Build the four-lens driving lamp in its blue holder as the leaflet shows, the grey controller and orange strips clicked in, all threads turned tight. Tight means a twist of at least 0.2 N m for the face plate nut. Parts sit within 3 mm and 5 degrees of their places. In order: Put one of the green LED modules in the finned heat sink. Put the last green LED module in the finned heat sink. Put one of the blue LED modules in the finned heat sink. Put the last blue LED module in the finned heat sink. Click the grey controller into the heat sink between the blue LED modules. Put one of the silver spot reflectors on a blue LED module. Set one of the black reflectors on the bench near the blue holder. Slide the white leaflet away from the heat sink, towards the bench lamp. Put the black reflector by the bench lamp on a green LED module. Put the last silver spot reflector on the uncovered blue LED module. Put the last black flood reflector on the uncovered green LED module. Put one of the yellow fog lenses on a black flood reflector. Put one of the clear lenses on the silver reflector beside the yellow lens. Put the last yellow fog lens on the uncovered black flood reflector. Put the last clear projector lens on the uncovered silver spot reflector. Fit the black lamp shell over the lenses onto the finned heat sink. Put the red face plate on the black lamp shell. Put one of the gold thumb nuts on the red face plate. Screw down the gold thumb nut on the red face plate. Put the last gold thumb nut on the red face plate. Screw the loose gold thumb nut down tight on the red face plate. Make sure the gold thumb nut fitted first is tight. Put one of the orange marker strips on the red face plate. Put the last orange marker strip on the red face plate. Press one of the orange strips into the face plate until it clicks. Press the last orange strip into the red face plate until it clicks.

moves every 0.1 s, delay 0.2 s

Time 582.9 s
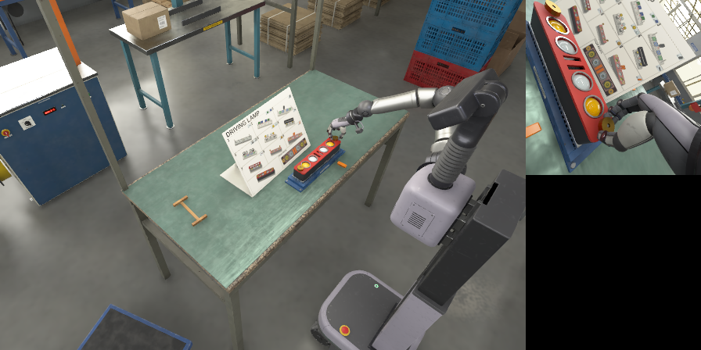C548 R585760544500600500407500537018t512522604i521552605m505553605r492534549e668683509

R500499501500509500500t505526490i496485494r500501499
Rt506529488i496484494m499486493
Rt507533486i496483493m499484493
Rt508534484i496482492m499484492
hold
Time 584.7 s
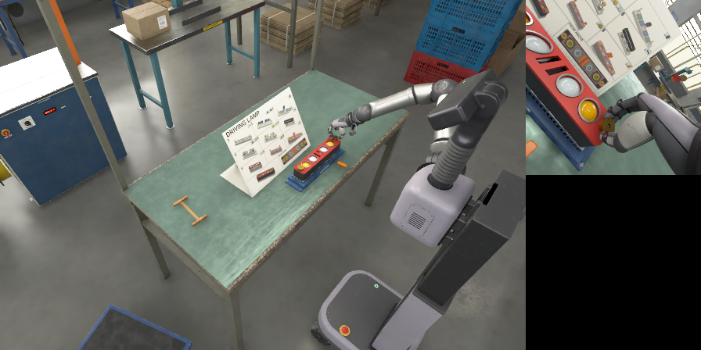C548 R585760544500600500421500562018t510522604i522551605m506554605r492536547e663675508

R500499499500513500500t511534484i493482492m497482491
hold
R500499499500503500500t513534483
Rt513535483m495481490
hold
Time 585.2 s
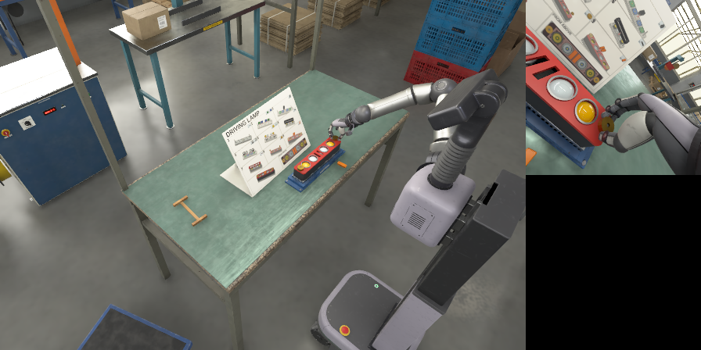C548 R585760544500600500430500572017t510522604i526549605m510554605r492536547e662675508

Rt514535483i490483492
hold
R501499499501501500500
R503499500501507499500t492526487i494488495m496484493
R504498499500512500500t492517492i496490496m497490497
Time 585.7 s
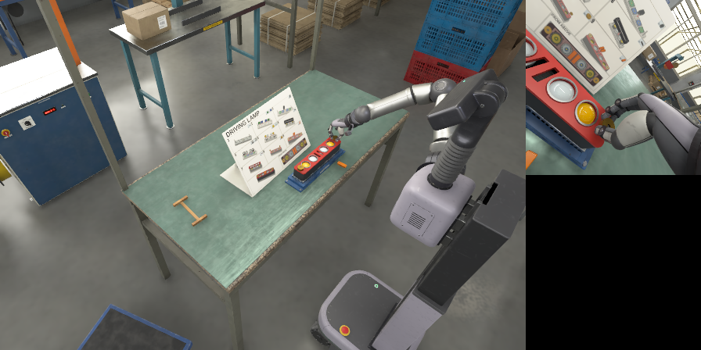C548 R584760544500600500431500572003t526532601i523544603m509551604r492536547e661675508

R503499499500512500500i496489496
Rt492519490i495487495m498489495
Ri495486494m500489494
Ri499485493
Rt493516490i498484492m501489494
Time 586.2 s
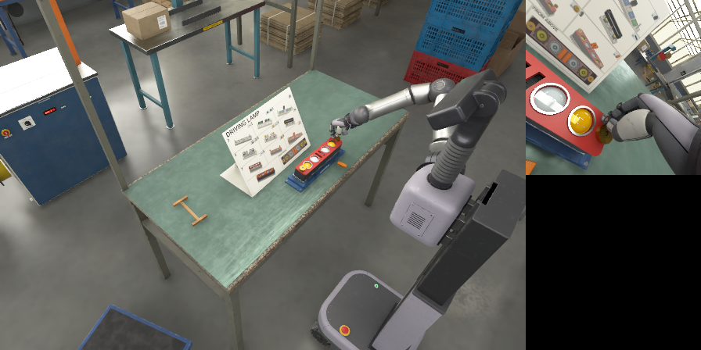C548 R584759544499600500440499580000t524544598i517542603m503542602r492536547e661675508

Ri497485493
R500499498500500500500t492517490i497485493
Ri497485492m499489493
R501499498t493518488i496485493m499489493
Rm499489493
Rt493518487i495486493
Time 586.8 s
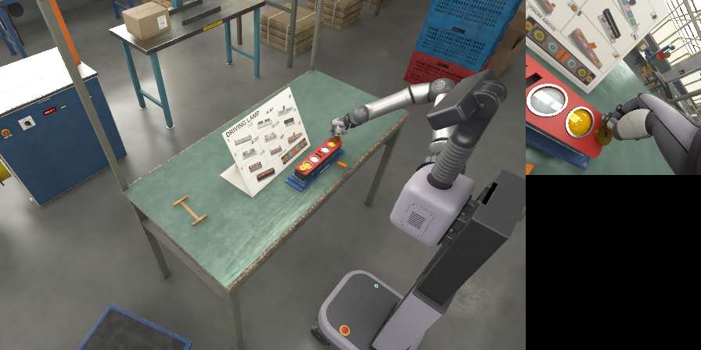C548 R584759545499600500440499580000t526544599i518539604m505540603r492536547e660675508

Rt493517487i494487493m499489493r500501499
R500500498t491511492i495490495m499492495r500501498
R499501498t489505497i495496498m500496498
R498502499t488498500i495501500m500500501r499501498
R498503499t488493502i497504501m499503501r499500500
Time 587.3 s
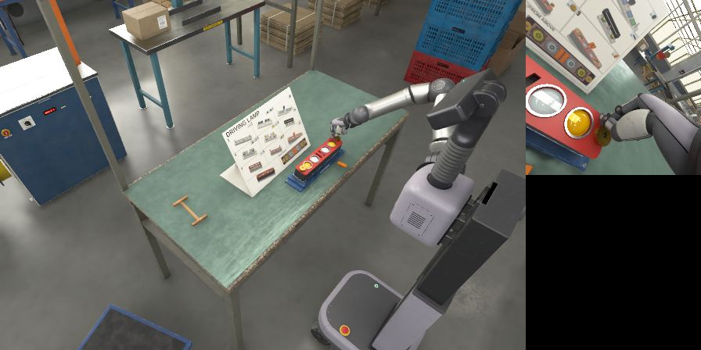C548 R584759545499600501440499580000t529541598i521537604m506539603r492537546e660675508

R498503500500500499500i500503501m499502501r500499502
R499503501t492494501r500499504
R500503501t492497502i500499500m500498500r500499504
R501502500t492501501i500496499m500496498
Rt492502502r500500499
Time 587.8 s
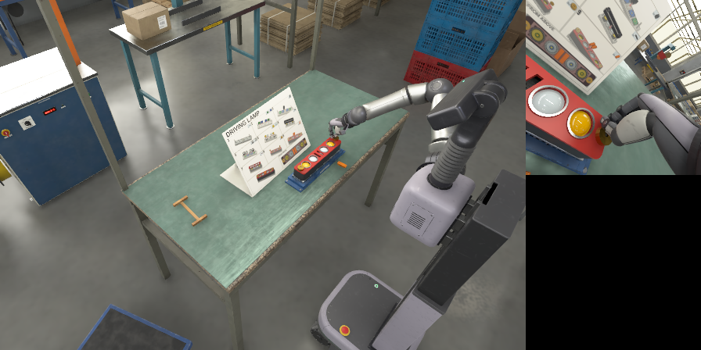C548 R583760546500600501440499580000t524538598i517541605m505543605r491536548e658675508

hold
Rt491501502i501496499r500501498
Rm500498499
hold
hold
Rt489501501i501496498
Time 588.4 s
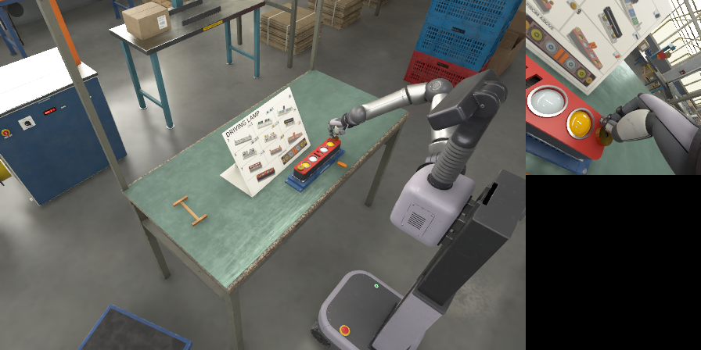C548 R583760546500600501440499580000t525539600i518540605m505542604r491536547e657675508

hold
Rt489501501
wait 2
R502497498
R502494498t488500501m500499500
R502489498t488499501i500498500r500499501
R501487498
R501487498m500499499r500499502
R500490498t491499501i500499499
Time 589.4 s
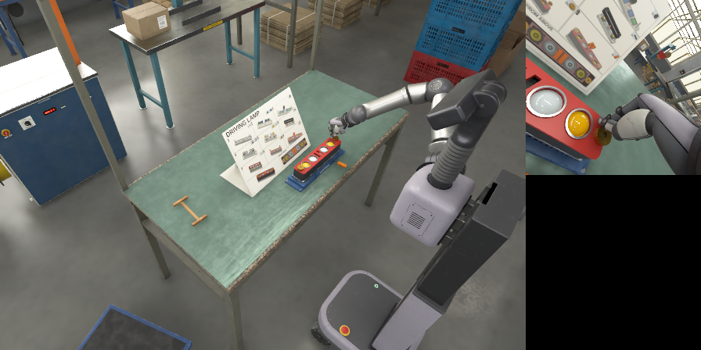C548 R583759546500600500440500580000t526538602i519539604m506542605r491536547e658675508

Rt491494502i501505502m500506501r500499503
Rt490484503i502516503m500516502r500499504
Rt490478502i501522501m500522501r501499506
Rt490481501i500519499
Ri499514499r500500503
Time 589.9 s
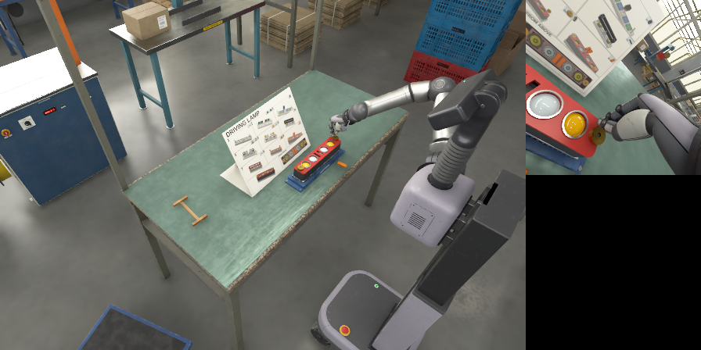C548 R583756546500600500440500580001t522533604i520544606m506547605r491534551e659673507

R500499499t497496500i499508499
hold
Rm500501500
hold
hold
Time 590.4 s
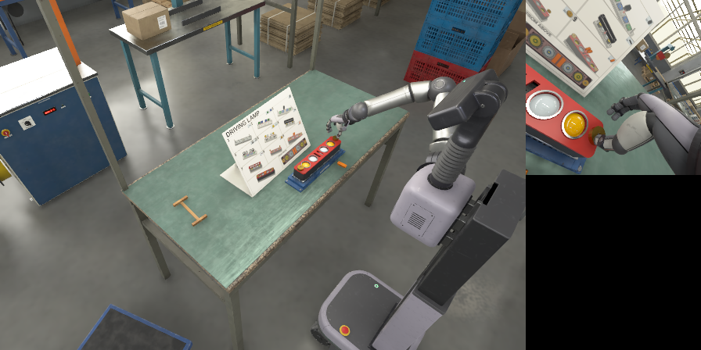C548 R583756546500600500440500580038t513514605i520565606m506564605r491534556e659673507

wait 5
R504499494500493500500t500503500i500498500m500499500
R507499490499485500500t500509498i500496499m500496499r500500499
R507499490499477500500t500504500i500498500m500498500r500499500
R504499494499472500500t500499500e516507500
R501500498500471500500e516514503
R499499499500473500500
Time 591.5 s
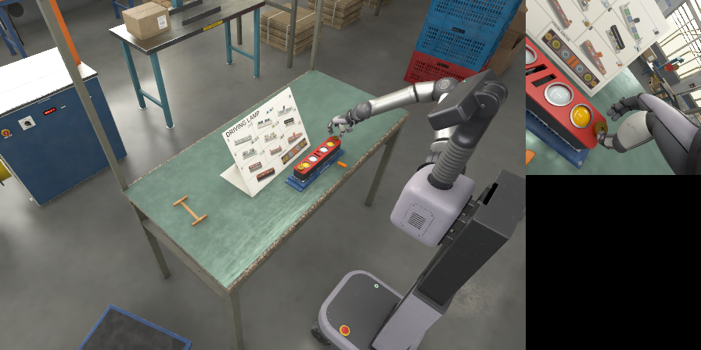C548 R585756543500600499427500568030t513520604i520562605m506562605r491534555e663673507

R500499499501477500500r500501500
R500500499500481500500
R500503499500487500500
R500508499
R500510499
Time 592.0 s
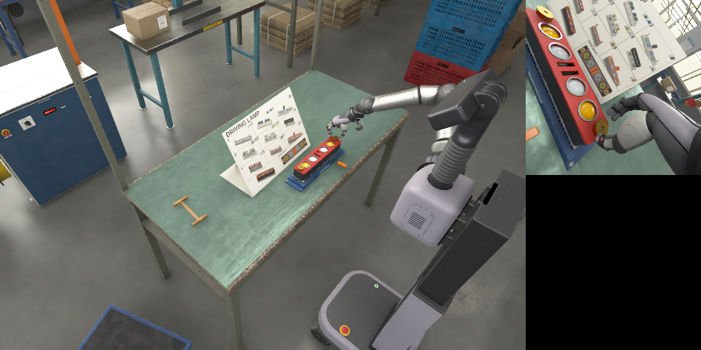C548 R585756543500600499408500538034t513516604i520563605m506563605r491534556e669680508

R499510499
R500507499
hold
hold
Rt500504500i500495500m500496500
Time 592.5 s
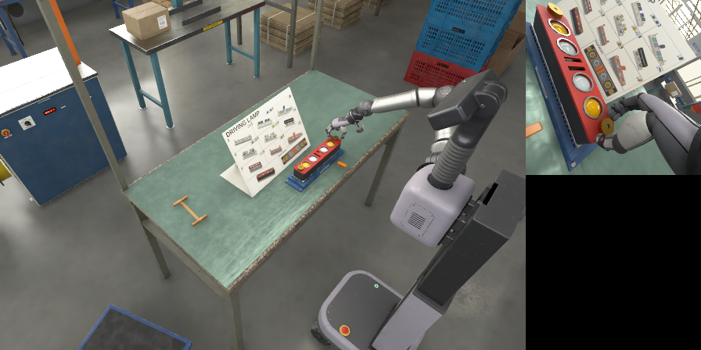C548 R585760543500600499406501535034t513516604i520563605m506563605r491534556e668683509

Rt500505500m500495500
Ri500494500m500495500
Rt500504500i500494500m500495500
Rt500499500i500494500m500495500
R499500499i500494500m500495500
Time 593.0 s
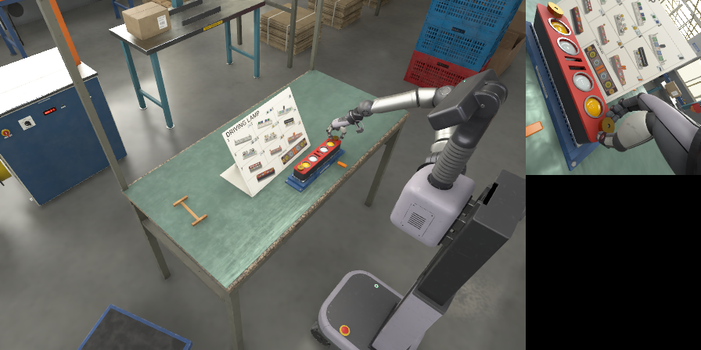C548 R585760543500600499406501535025t513520604i520557606m506558605r491534556e668683509

Rt500507499i500497499m500497499
Rt502521494i499492497m499493497r500500498
Rt503533487i498487494m499488494
Rt504533485i498485494m499486493r500500497
R499499499t503533486i497484494m500485493
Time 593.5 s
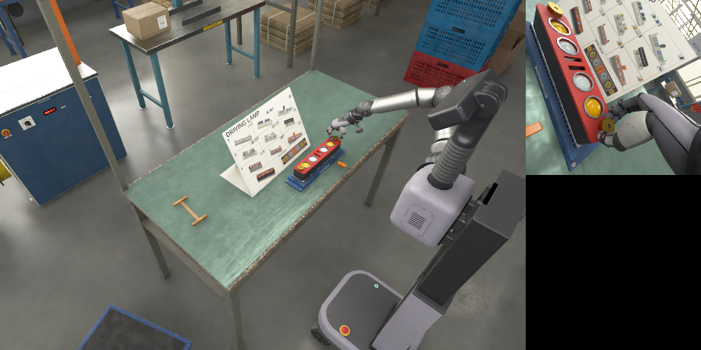C548 R585760543500600499406501535020t513522604i520553605m505555605r491534555e668683509

Rr500500498
Rr500500498
Rr500500498
hold
Rt504533485m498485493r500500498
Rt503527490i499488496m498488495r500501498
